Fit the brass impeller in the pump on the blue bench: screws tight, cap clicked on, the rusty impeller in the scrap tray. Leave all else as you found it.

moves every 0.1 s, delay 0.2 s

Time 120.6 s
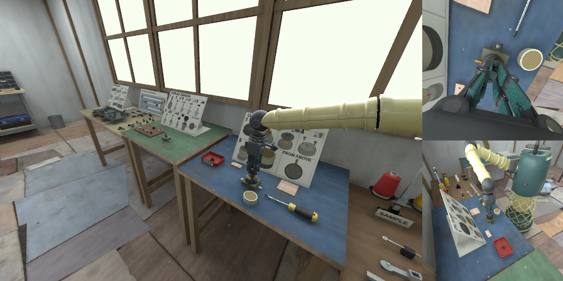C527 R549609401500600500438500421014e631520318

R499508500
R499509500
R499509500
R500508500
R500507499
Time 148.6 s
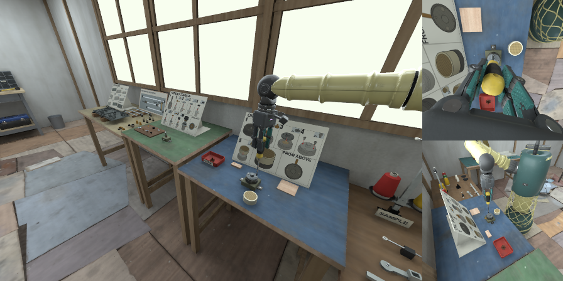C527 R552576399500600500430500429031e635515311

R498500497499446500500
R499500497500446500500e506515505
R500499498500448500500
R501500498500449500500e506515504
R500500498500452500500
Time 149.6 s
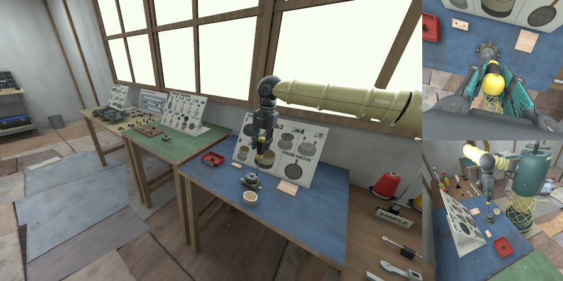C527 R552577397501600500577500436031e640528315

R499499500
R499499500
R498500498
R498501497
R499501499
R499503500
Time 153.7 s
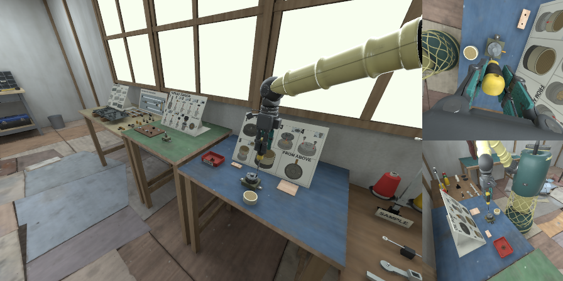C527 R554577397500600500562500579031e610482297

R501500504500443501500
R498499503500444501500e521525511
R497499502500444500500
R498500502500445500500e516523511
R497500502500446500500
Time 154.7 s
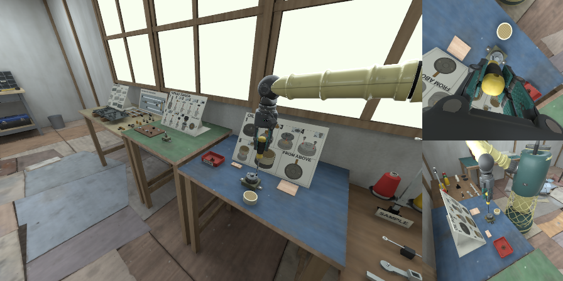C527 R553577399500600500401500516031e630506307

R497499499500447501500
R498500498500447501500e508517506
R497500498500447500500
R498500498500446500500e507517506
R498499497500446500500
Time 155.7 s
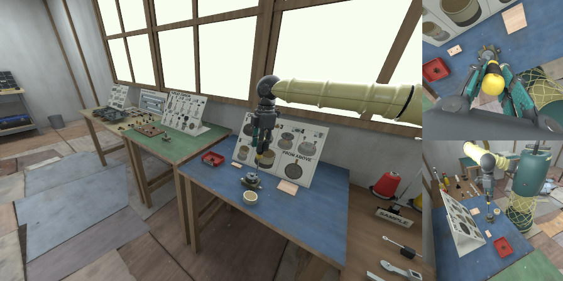C527 R551577397500600500529500404031e638523313

R501501499500467500500
R500500499500483500500
hold
hold
hold
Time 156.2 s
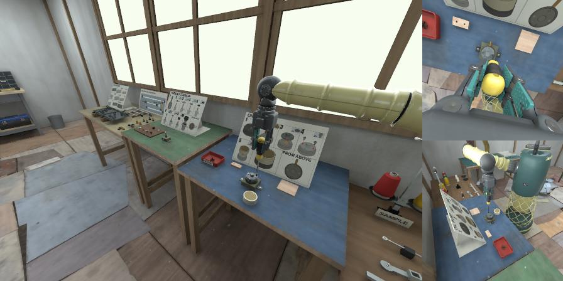C527 R552577396500600500577500436031e640528315

hold
R500500499
R499501499
R499502499
R500504499
R500505500500503500500
R499504501500522500500e499499500
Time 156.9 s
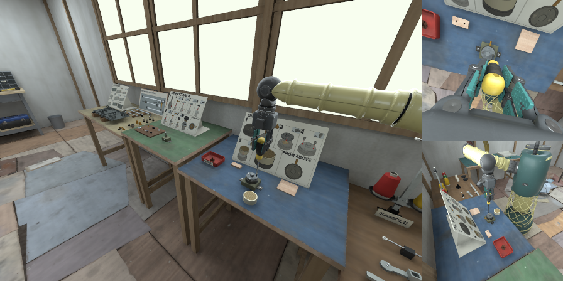C527 R551578396501600500577500436031e640529315

R499502501500541500500e496493499
R499502502500550500500
R499502502499552499500e494487498
R500502503499552499500
R501502503499552499500e494487497
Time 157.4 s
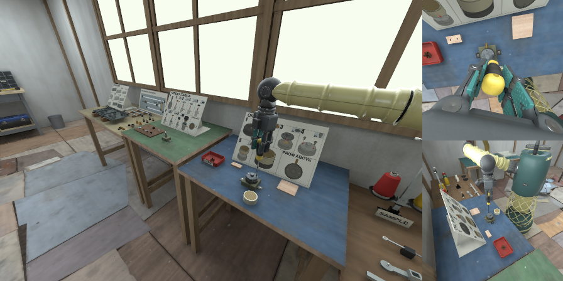C527 R551578397499600501526501403031e639524314

R501502502500553499500
R501502502500554499500e493486497
R501502502499554499500
R502502502499554499500e492485496
R502502502500555499500
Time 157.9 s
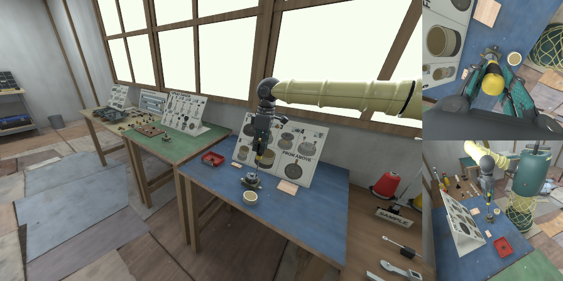C527 R552579398500600501441500419031e636518312

R502502501500555499500e492483494
R502502501500555499500
R502502500500554499500e491482493
R502502499500554499500
R502502499500554499500e489481492
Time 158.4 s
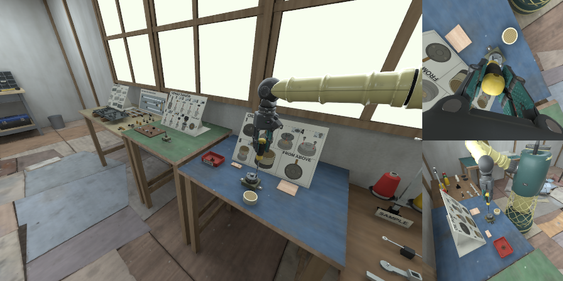C527 R553579399500600500400500510031e632509309

R502502499500554499500
R502502498500554499500e485479492
R501502498500554498500
R501502498500555498500e480477492
R500502497499556499500
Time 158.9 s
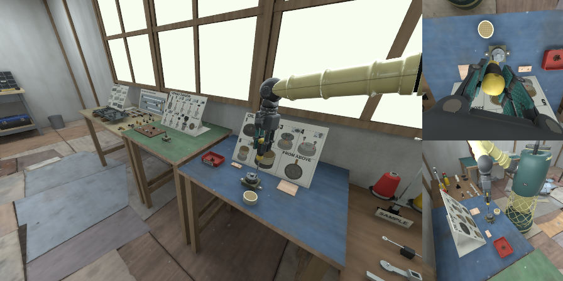C527 R554579398499600500457500590031e626499304

R500503497499557499500e475475491
R500502497499555499500
R499499498499537499500e480482493
R499495499
R500494500500484499500e508506501
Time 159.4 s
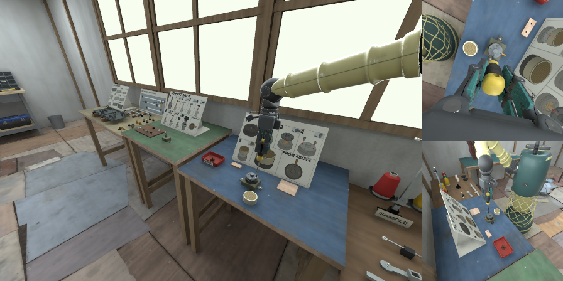C527 R554579397499600500557500582031e614485299

R501495502500458500500e521518507
R501498503500446500500e525524510
R500499504499444501500
R498500503500444501500e521525511
R497499503500444500500e519525511
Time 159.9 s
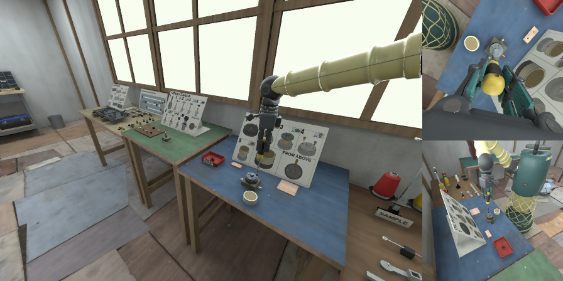C527 R554577397501600500521500598031e619490300

R498500502500445500500
R498500502499446500500e514522510
R496500501500447500500
R496500501500447501500e511520508
R496500500500447501500e510520508
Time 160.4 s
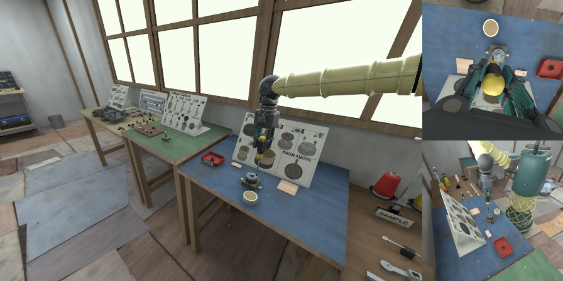C527 R554577399501600500426501567031e628502306

R497500500500446500500e509519508
R497499499500446500500
R496500498500447500500e507516507
R496500498500447500500e507517507
R498500498500446500500e507516506
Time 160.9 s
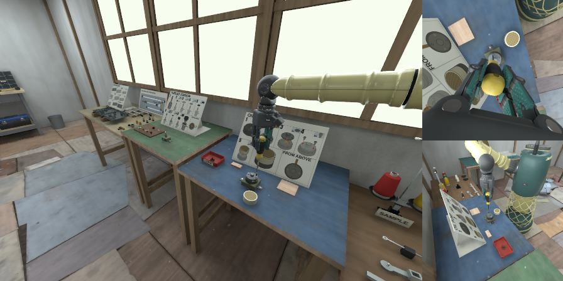C527 R552577399500600500407500462031e634514311

R499500497499446500500
R498499497499447500500e506515505
R498499497500447500500
R499500497500447501500e507516504
R501500497500448501500
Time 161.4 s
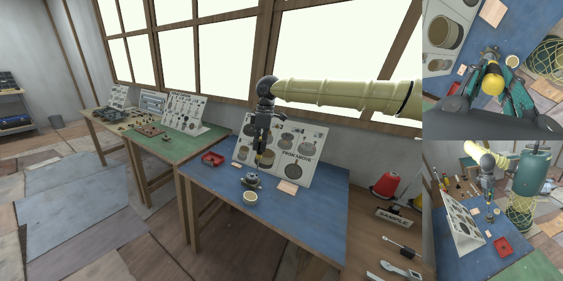C527 R551577398501600500483500401031e637522314

R501500498500450500500e506514503
R501500498500455500500
R501501498500463500500
R500500499500478500500
hold
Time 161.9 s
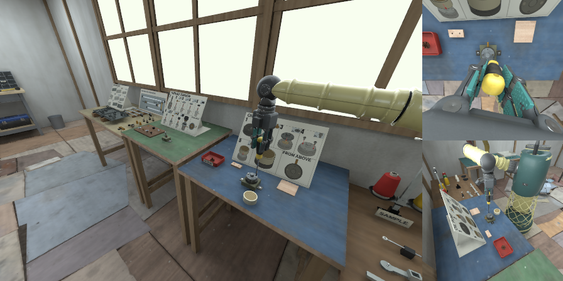C527 R551577396500600500568500427031e640529315

hold
hold
R501500499
Re502505501
R500501499
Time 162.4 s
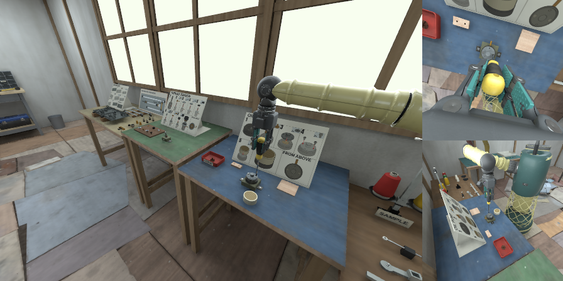C527 R551577396500600500577500436031e640529315

R500503500
R500504500
R499505500500503500500
R499503500500521500500
R498502501499541500500e495490499
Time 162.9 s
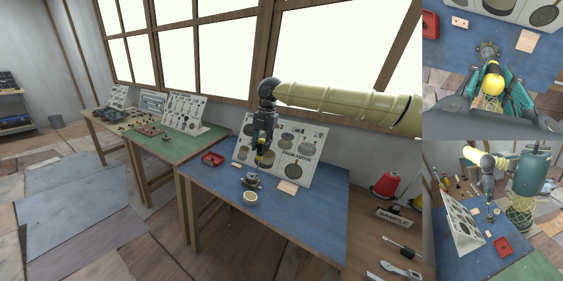C527 R552579396500600500576500435031e641530315

R498502502499550499500
R499502503499552499500e494488498
R500502502500552499500
R501502502500552499500e494488498
R500502502499552499500
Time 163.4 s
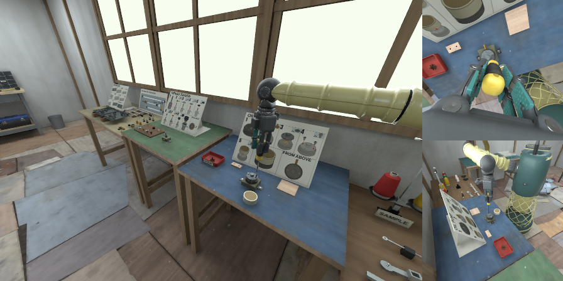C527 R551579397500600500516500401031e639525314

R501502503499553500500e493486497
R501502503500554500500e494486496
R502502502500555499500
R502502502500555499500e492484495
R502502501500554499500
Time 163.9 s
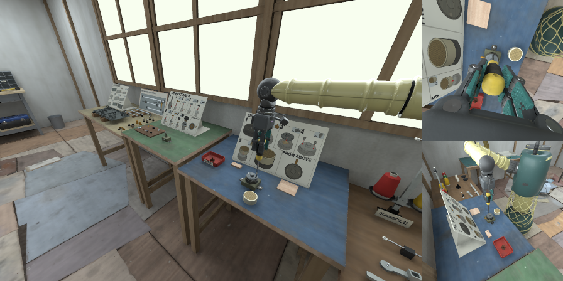C527 R552579399500600500419500441031e635516311

R502502501500554499500e492484494
R502502500500554499500
R502502500500554499500e490482493
R502502499500554499500
R502502499500554499500e488480492
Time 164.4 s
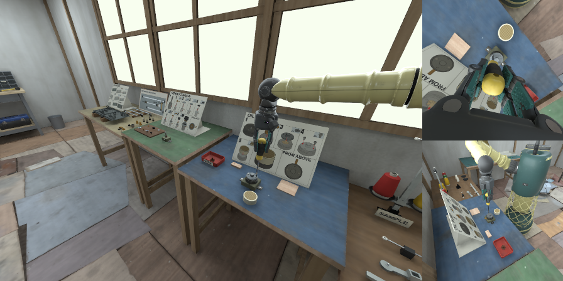C527 R553579399499600500404499530031e632508308

R501502498500554498500e487480493
R501502498500554498500
R501503498500554499500e482477491
R501503497500554499500
R500503498499555499500e477476491
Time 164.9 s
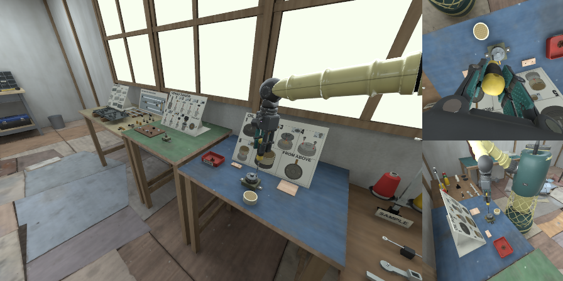C527 R554579398500600500476500597031e625498304

R499502498499556499500e475476492
R499500498499540499500
R500495498e483484494
R500494499500490499500e489491496
R500494501500469499500e504504502
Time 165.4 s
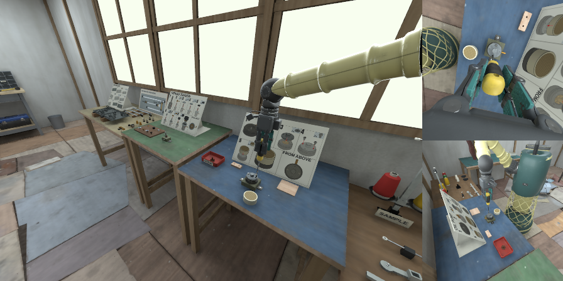C527 R554579397499600500565500576031e615486299

R500497503500458500500e516516507
R501499504500451500500e522521509
R500500503500447500500e523524511
R497499503500445501500
R497500503500444501500e518524511
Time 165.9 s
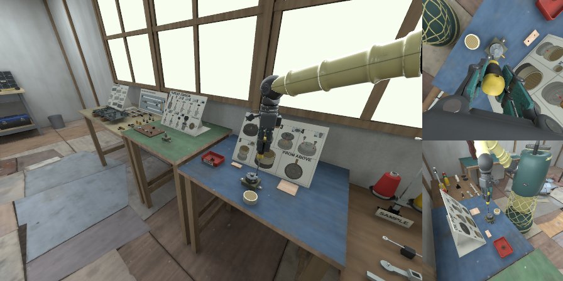C527 R554577398501600500504500600031e620492301

R498501502500445500500e517524511
R498500501500446500500
R496499501500447500500e512521510
R496500500500447500500e511522510
R497501500499446500500e510520509
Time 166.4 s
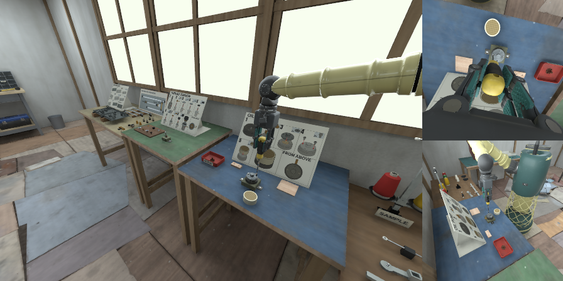C527 R553577399500600500422500562031e627501305

R496500500499446500500
R496499499500447500500e508517507
R496499498500447501500e510519506
R498500498500446501500e509517506
R498500498500446500500
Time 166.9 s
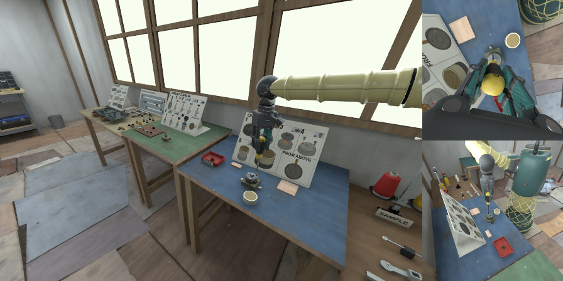C527 R552577399501600500406501466031e633512310

R498500497500447500500e507516505
R498499496500447500500
R500500497500447500500e507516504
R500500497499447500500
R501500497499448500500e506515504
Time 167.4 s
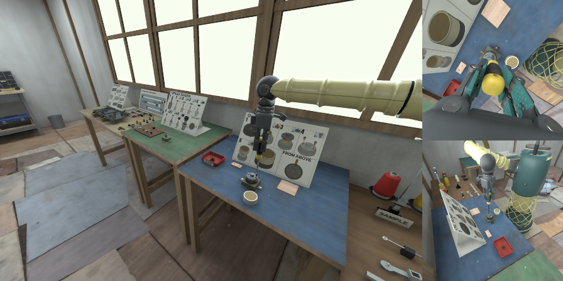C527 R551577398500600500479500402031e637520313

R501499497500451500500
R501500498500457500500e505512502
R501501499500467500500
R500501500500483500500
hold
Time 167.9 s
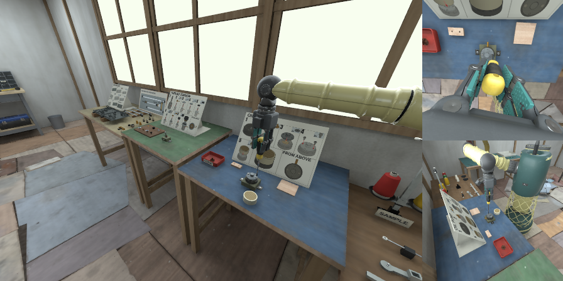C527 R552577396501600500566500425031e640527315

R499499499
hold
hold
R499500499
hold
R499501499
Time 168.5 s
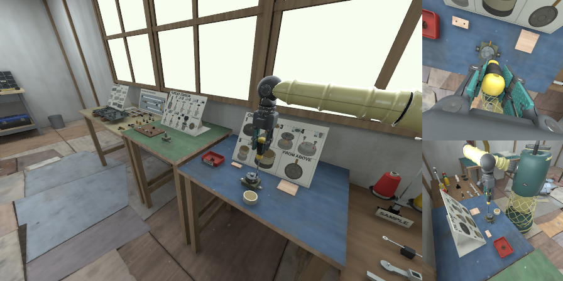C527 R552577396501600500577500436031e640528315

R499503500
R499505500
R499505500500508500500
R499503501500528500500e499497500
R499502502500545500500
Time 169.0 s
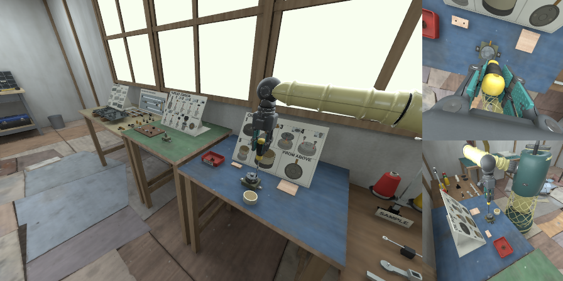C527 R551578396500600500577500436031e640529315

R500502503499551500500e495489498
R500502503500552500500
R500502503500552499500e493487498
R500502503499552499500
R501502503499553499500e493486497
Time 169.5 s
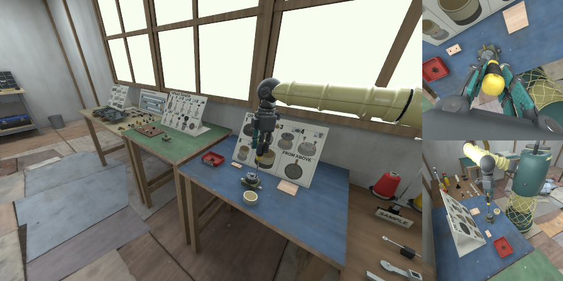C527 R551579397499600501501501400031e638523313

R502502502499554499500
R502502502500554499500e493485496
R502502502500555499500
R502502502500547499500e493486496
R501502501500533499500
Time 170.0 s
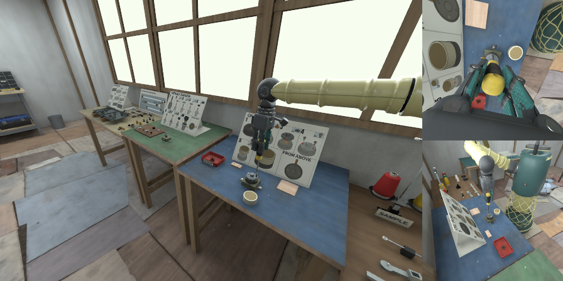C527 R552579399500600500416500445031e635514311

R501502501500523499500
R500500500500492500500e501503501
R499500500
hold
hold
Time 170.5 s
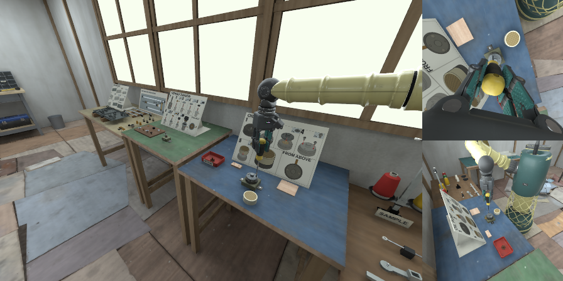C527 R553579399500600500404500472031e634513310

hold
R499497500
R499494500500496499500
R497491499501480499500
R495491498500462500500e504508504
